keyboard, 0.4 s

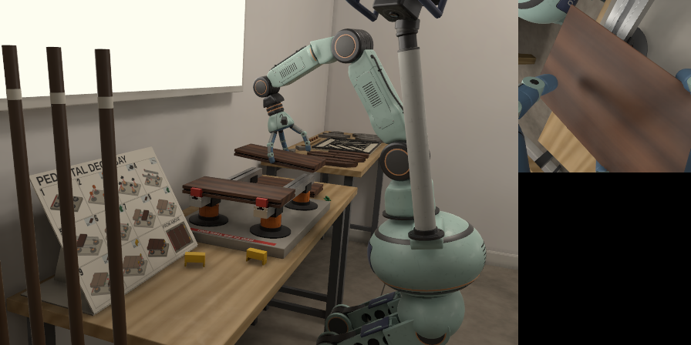R 127 300 1671, 38 91 -14, -85 41 33, 139, tips 0 -64 146, 72 46 141, -73 39 142. Base. Camera 499, 1 22 98, 100 -5 0

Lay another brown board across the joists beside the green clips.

> a37 r10 s95 x15 index 1 -2 0
